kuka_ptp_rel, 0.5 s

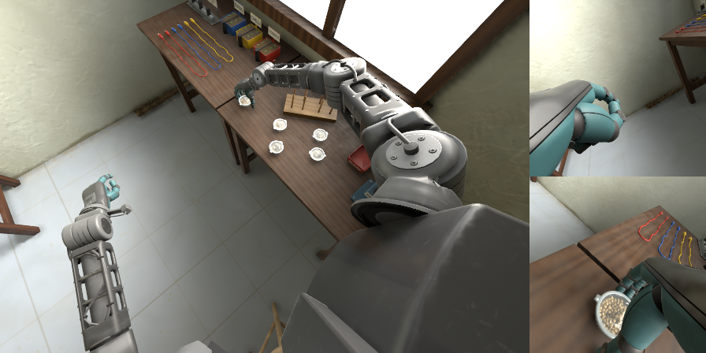R joints 50 58 -75 47 96 -25 -9, 593 -610 17, 0 1 -100, 99 -16 0, 78, tips 15 0 124, 21 93 125, 4 94 125, -12 94 122. L joints 46 13 -49 65 30 -37 20, 719 22 126, 25 -21 -95, -88 35 -31, 0, tips 33 -78 95, 29 -110 122, 6 -40 64, -10 -38 59. Torso joints 409. Base. Camera 186 -49 767, 17 -32 -93, -88 -47 0

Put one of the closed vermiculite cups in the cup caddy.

R: PTP_REL {A1 -0.05, A2 -0.03, A3 0.06, A4 -0.04, A5 0.03, A6 0.00, A7 -0.07}
R: GRIP(63.8)
R: SET_thumb({thumb_x 1.2, thumb_y 10.1, thumb_z 1.1})
R: SET_index({index_x 0.0, index_y -5.4, index_z 1.0})
R: SET_middle({middle_x 0.0, middle_y -4.2, middle_z 0.0})
R: SET_ring({ring_x 0.0, ring_y 5.0, ring_z -1.0})
